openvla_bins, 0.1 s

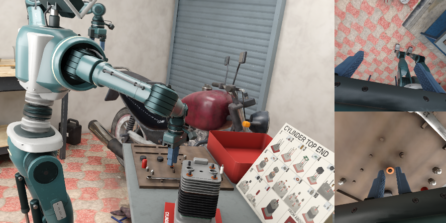R 20 196 1412, -11 96 26, -50 17 -85, 24. L -358 -300 1806, -11 96 26, 56 28 -78, 110. Base. Camera 592, 12 -96 -26

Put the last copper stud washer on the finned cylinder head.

128 130 128 128 127 128 55 128 128 128 128 128 128 255 128 128 128
